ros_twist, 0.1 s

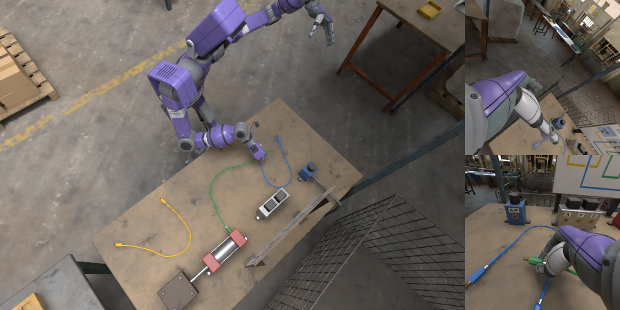R 506 -61 49, 24 41 -88, 86 -51 0, 3, tips 15 33 124, 16 58 126, 7 44 66, -10 42 58. L 466 351 514, 43 -78 -45, -73 -60 33, 96, tips 15 12 123, 21 -106 124, 4 -106 125, -13 -107 122. Base. Camera 628 -703 1404, -17 36 -92, 83 56 6

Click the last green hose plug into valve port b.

right_twist: {linear: {x: -0.002, y: 0.000, z: 0.005}, angular: {x: 0.00, y: 0.00, z: 0.00}}
right_gripper: {position: 0.000}
right_thumb: {thumb_x: 0.000, thumb_y: 0.000, thumb_z: 0.000}
right_index: {index_x: 0.000, index_y: 0.000, index_z: 0.000}
right_middle: {middle_x: 0.000, middle_y: 0.000, middle_z: -0.016}
right_ring: {ring_x: 0.000, ring_y: 0.000, ring_z: 0.000}
left_twist: {linear: {x: 0.000, y: 0.000, z: 0.000}, angular: {x: 0.00, y: 0.00, z: 0.00}}
left_gripper: {position: 0.096}
left_thumb: {thumb_x: 0.000, thumb_y: 0.000, thumb_z: 0.000}
left_index: {index_x: 0.000, index_y: 0.000, index_z: 0.000}
left_middle: {middle_x: 0.000, middle_y: 0.000, middle_z: 0.000}
left_ring: {ring_x: 0.000, ring_y: 0.000, ring_z: 0.000}
cmd_vel: {linear: {x: 0.000, y: 0.000}, angular: {z: 0.00}}
